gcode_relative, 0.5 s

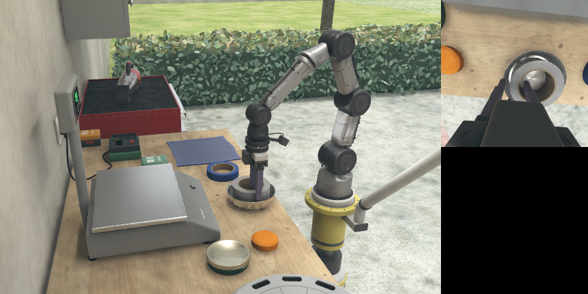R 280 47 61, 0 0 -100, 0 -100 0, 40. Camera 626 1058 659, -21 -89 -39, -97 23 0

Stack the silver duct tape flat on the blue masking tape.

G91 G1 X0.0 Y0.0 Z-2.2 A0.0 B0.0 C0.0 S1.2
